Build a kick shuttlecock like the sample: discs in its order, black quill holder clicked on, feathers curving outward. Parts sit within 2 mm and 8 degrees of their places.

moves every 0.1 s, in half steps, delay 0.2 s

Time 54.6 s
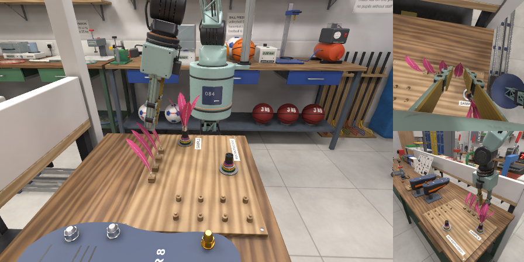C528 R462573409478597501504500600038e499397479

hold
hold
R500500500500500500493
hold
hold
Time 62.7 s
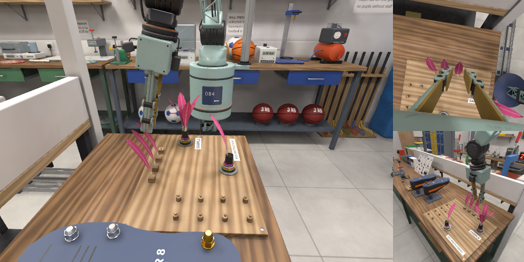C528 R462568396478598501504499600037e499401475

R498510501
hold
hold
hold
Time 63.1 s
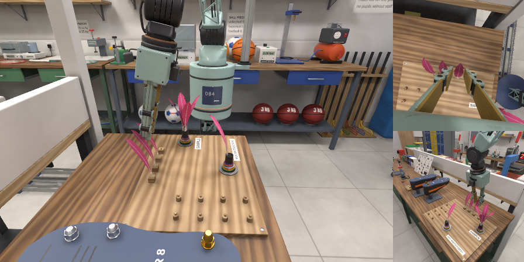C528 R461574396478597501504500600037e498404472

R500500500500500500494
hold
hold
hold
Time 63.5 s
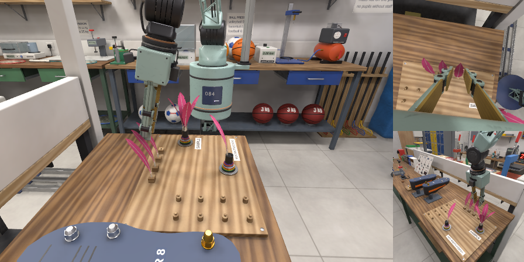C528 R461574396477597501504500600037e499404472

R500498500
R500494500
R500490500
R500490500
hold
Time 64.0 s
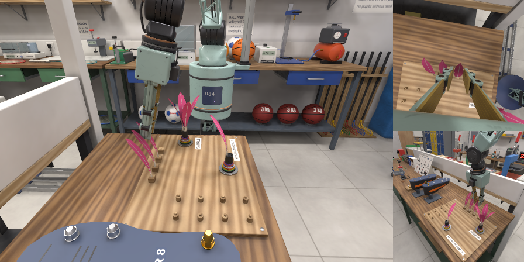C528 R461573396477597501504500600031e499403473

R498498501
hold
hold
hold
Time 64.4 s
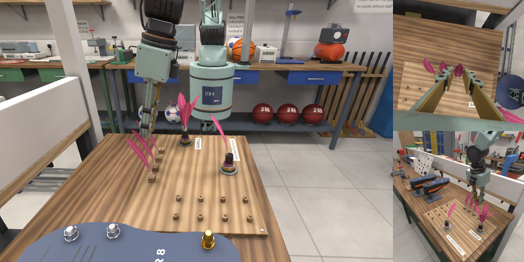C528 R461572396477597501504500600031e499403473

R500484500
R501468497
R513452490500494500500
R528446480501484502500
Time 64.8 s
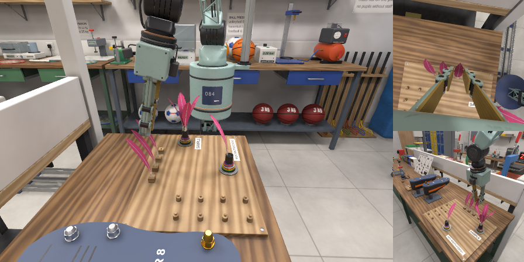C528 R461570396477597501504500600031e499402474

R554440463499472503500
R575434450499462503500
R587440443501454502500
R592450440501446502500
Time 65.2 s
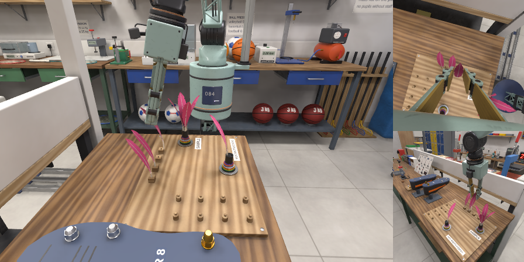C528 R469557390477597497489501599031e504396478

R599458442500442500500
R604464447499440498500
R607476456499436498500
R609488466497434499500
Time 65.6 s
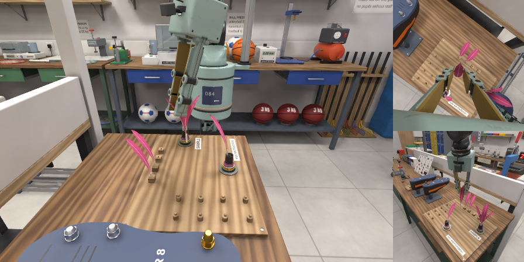C528 R490547378478597489451499587032e515393481

R604500479498438496500
R592510492498444496500
R569520504498454496500
R552528516500460496500
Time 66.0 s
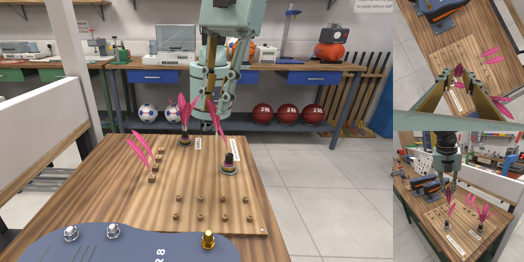C528 R512545372485597480417498556032e525391482

R529538523500466496500
R516548524500472496500
R507546517500484496500
R502536506501494497500
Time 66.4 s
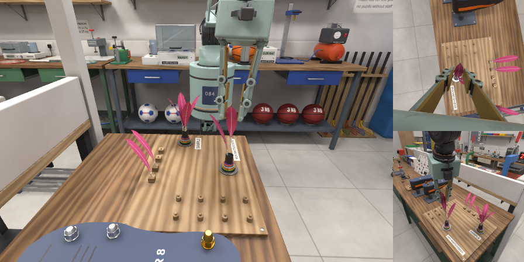C528 R522551375491597477405499530032e528390483

R500524500
R499512498
R497506499
hold
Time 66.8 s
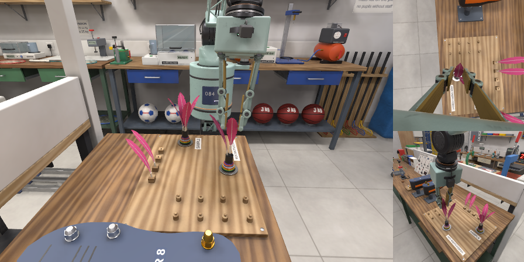C528 R523558377493597477403500525032e527392481

hold
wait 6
R499502498
hold
R499502498
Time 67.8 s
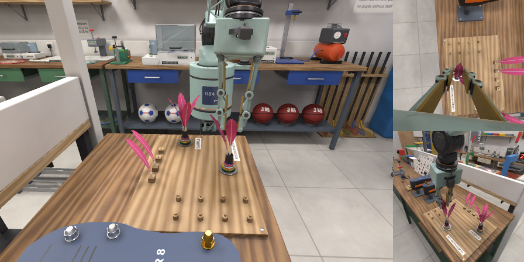C528 R523558377494597477403500526032e527393480

R499502498
R499504498
R499506498
R500508500
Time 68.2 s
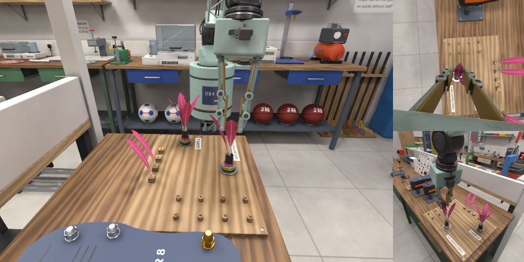C528 R522559376494597477403500526032e527393480

R500508500
R500506500
hold
hold
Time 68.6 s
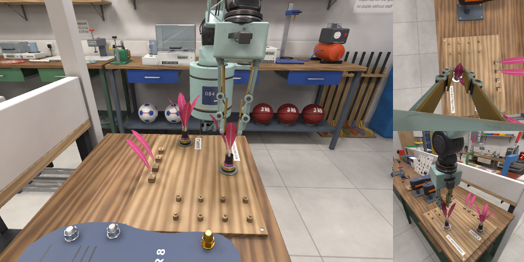C528 R522561376494597477403500526032e527394479

R500506500
R500510500
R500514500
R500510500498500501503
R500506500
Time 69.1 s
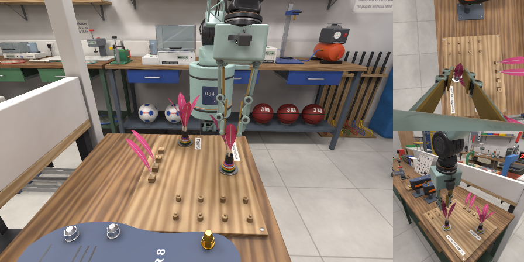C528 R522561376494597477403500526032e527395478

hold
hold
R501498502
R502490504
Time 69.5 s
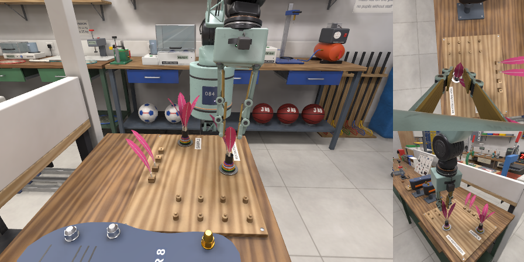C528 R522563376493597476403500526035e527395477

R500478506
R497460510502502499500
R492448512502506499503
R475448512500518500500
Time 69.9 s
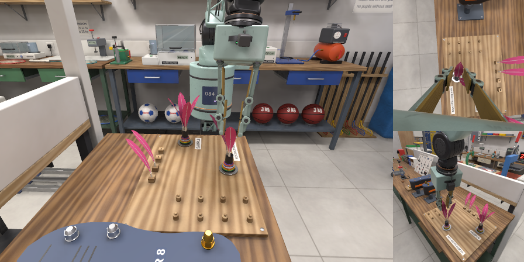C528 R523561377493597476403500526035e527394479

R453456511500532500500
R426470509502548499500
R404484509502562499500
R386502508502572499500
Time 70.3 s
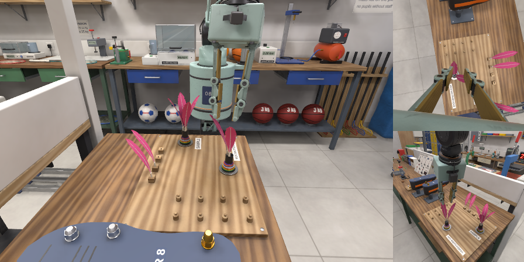C528 R517551379491597477407500538038e525388485

R377516507503576501500
R373528507503580501500
R376536510501580502500
R385546510502576504500
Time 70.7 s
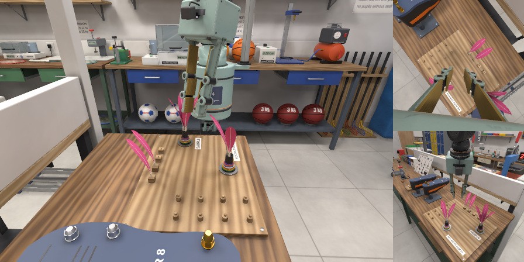C528 R494550381483597485437501578038e517391483

R399554511502570504500
R421560509500552504500
R442560506500532504500
R467556503500514504500
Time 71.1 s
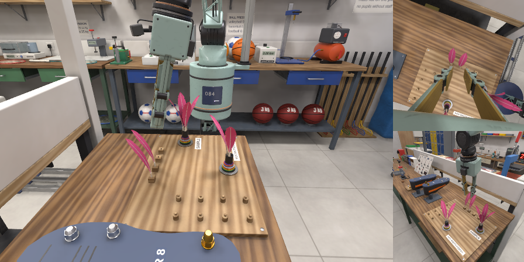C528 R470559383479598498489500599038e504401474

R483550501
R494534500499500503500
R497524499
R497512499
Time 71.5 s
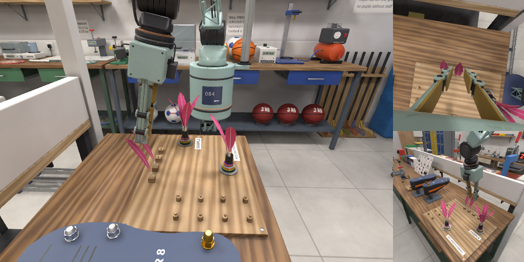C528 R461570384478598502504499600038e499409468

hold
hold
hold
R500502500500500500493
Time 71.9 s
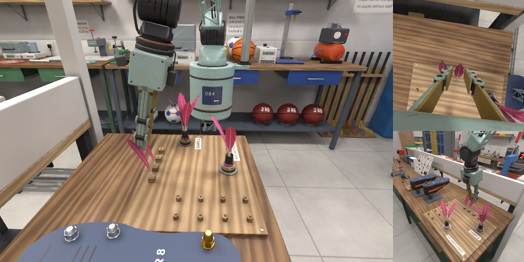C528 R461574383477597501504500600038e498410467

hold
R500500500
hold
hold
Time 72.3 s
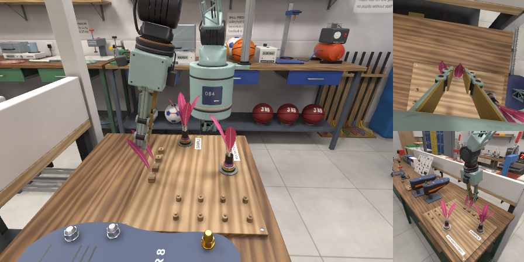C528 R461574383477597501504500600032e498410467

R500496500
R500492500
R500490500
R500492500
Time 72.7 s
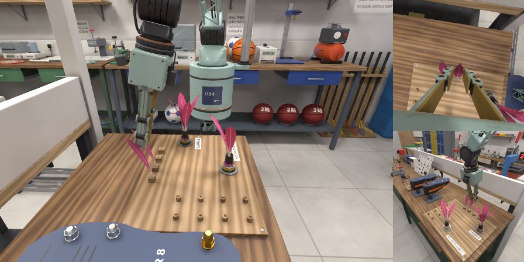C528 R461573384477597501504500600031e498410467

hold
hold
hold
hold
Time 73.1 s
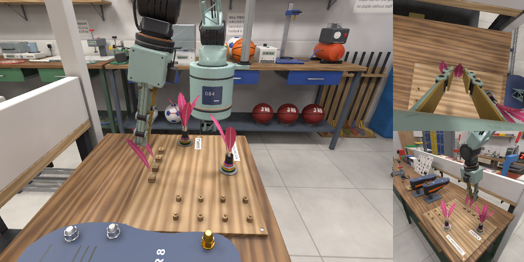C528 R461572384477597501504500600031e499409468

R500482500
R501464502500496500500
R510442504500480500500
R525434507499464498500
R542434513499448498500
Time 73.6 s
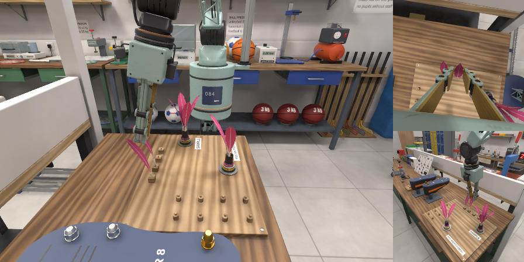C528 R461568384477597501503500600031e499407469

R552446515501438497500
R563464517502430499500
R570474519502426499500
R575480519502424499500
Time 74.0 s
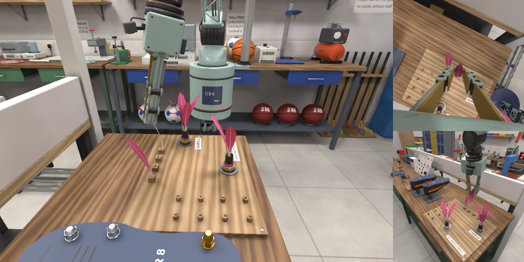C528 R467556386479597493474501596031e504395480

R571486514503428497500
R568488513503430497500
R568488509503434497500
R568488507501436497500
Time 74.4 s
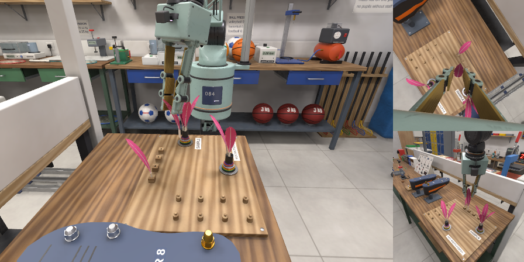C528 R482551390484597484427499568031e510386489

R566488503501436497500
R566488503501436497500
R569488500503436497500
R568488498503436497500
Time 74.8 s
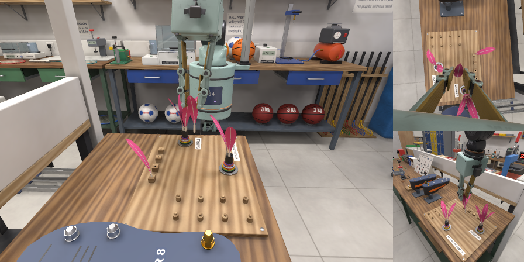C528 R496548392493598479403498526031e514382494

R568488496500434496500
R567490494500434496500
R563496491500432496500
R562502488500430496500
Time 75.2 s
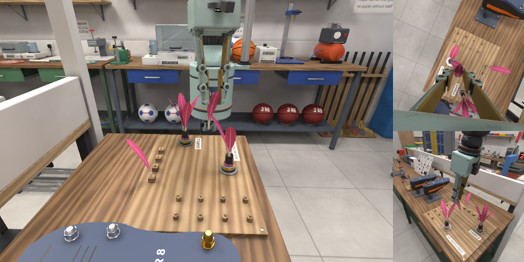C528 R511545392503598479403498478031e517381495

R553508482500430496500
R541516474500432496500
R528528469500438496500
R518538469498444494500
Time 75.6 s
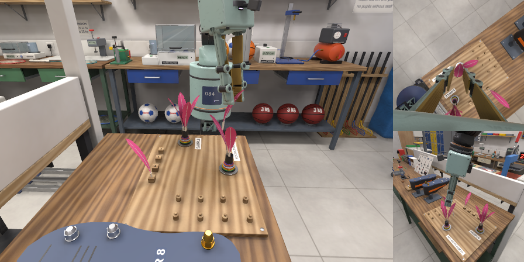C528 R526545390514598485431499428031e520384491

R512546471498452494500
R508546477498466494500
R505540485498482496500
R504526494
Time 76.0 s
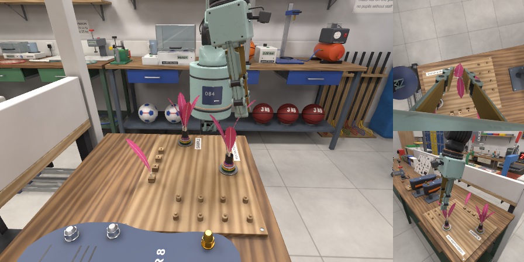C528 R530552384521597492467500406031e519393480

R504516498497498499500
hold
hold
hold
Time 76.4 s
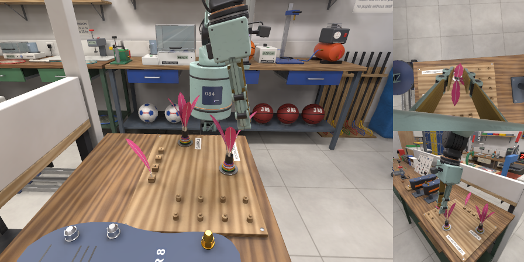C528 R531558382523597494475500403031e518398475

hold
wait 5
R502500499
R502502499
R502502499
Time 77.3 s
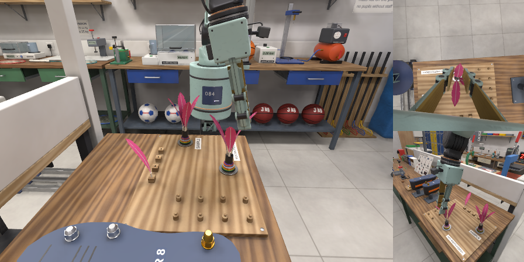C528 R531558382523597494475500403031e518398475

R502502499
R502502499
R502506499
R500508500
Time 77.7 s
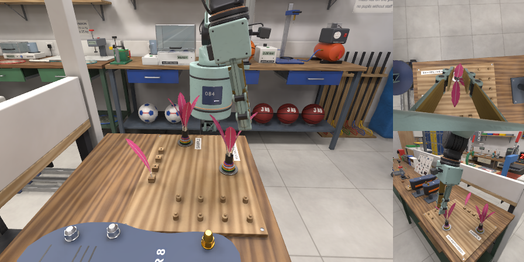C528 R532559382523597494475500403031e518398475

R500508500
R500506500
hold
hold
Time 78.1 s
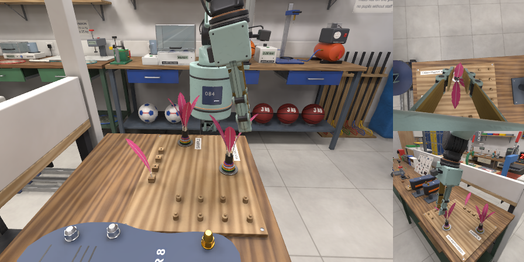C528 R532560382523597494475500403031e518398474

hold
R498498501
R498494501
R496494500498500496500
R494496500500500494500
hold
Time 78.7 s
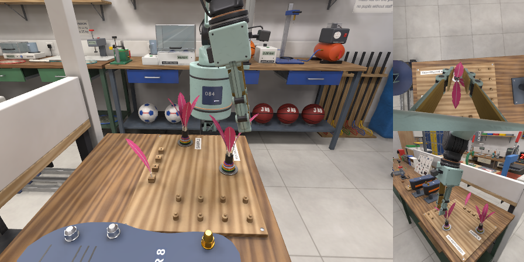C528 R532560382523597494475500403031e518398475

hold
hold
hold
hold
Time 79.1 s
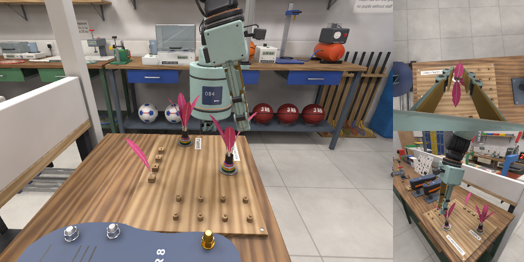C528 R531559382526596493475500403031e516398475

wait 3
R501502497
hold
R502506499
R500506500
R500508500
R500506500
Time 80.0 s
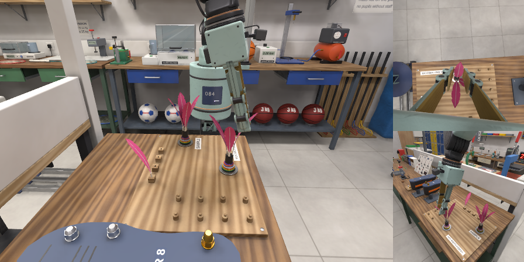C528 R531560382526596493475500403031e516399474

hold
R500502500
hold
hold
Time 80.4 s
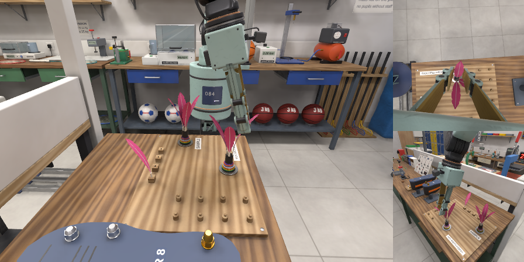C528 R531561381526596493475500403031e516399474

R498498501
R498494501499500498500
R496494502498500496500
R494496500498500496500
hold
